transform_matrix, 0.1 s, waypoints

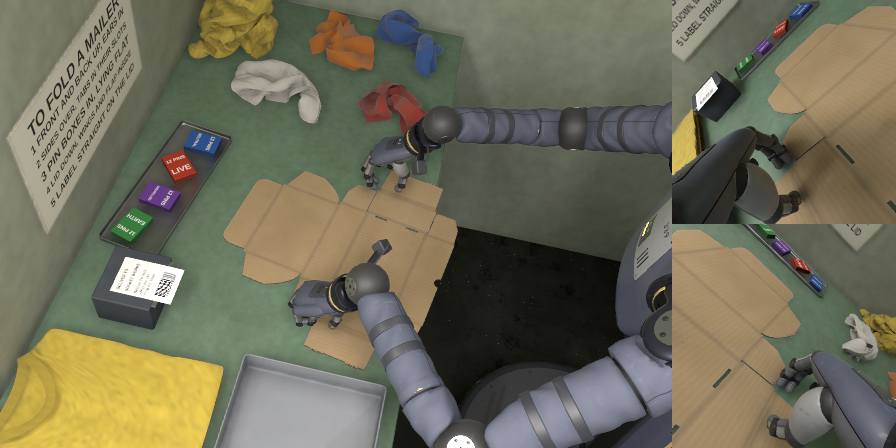R 597 -182 17, -11 -1 -99, 99 7 -11, 36, tips 15 21 124, 24 72 125, 6 72 125, -10 40 67, -21 39 60. L 601 184 17, -11 2 -99, -99 9 11, 36, tips 15 -21 124, 24 -73 125, 6 -72 125, -10 -40 67, -21 -39 59. Base. Camera 397 848 1246, 17 -58 -80, -92 -38 7
right matrix: -0.070 0.991 -0.113 0.597 0.998 0.069 -0.015 -0.182 -0.007 -0.114 -0.993 0.017; gripper: 0.036; thumb: 0.015 0.021 0.124; index: 0.024 0.072 0.125; middle: 0.006 0.072 0.125; ring: -0.010 0.040 0.067; little: -0.021 0.039 0.060
left matrix: -0.089 -0.990 -0.110 0.601 -0.996 0.087 0.015 0.184 -0.005 0.111 -0.994 0.017; gripper: 0.036; thumb: 0.015 -0.021 0.124; index: 0.024 -0.073 0.125; middle: 0.006 -0.072 0.125; ring: -0.010 -0.040 0.067; little: -0.021 -0.039 0.059
base: 0.000 0.000 0.000

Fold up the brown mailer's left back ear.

right matrix: -0.071 0.990 -0.120 0.591 0.997 0.070 -0.012 -0.179 -0.004 -0.121 -0.993 0.016; index: 0.025 0.072 0.126; middle: 0.007 0.072 0.125; ring: -0.010 0.041 0.066
left matrix: -0.114 -0.987 -0.113 0.600 -0.993 0.113 0.013 0.182 0.000 0.114 -0.994 0.016; index: 0.026 -0.072 0.126; ring: -0.010 -0.040 0.066; little: -0.021 -0.039 0.060
base: 0.000 0.000 -0.001
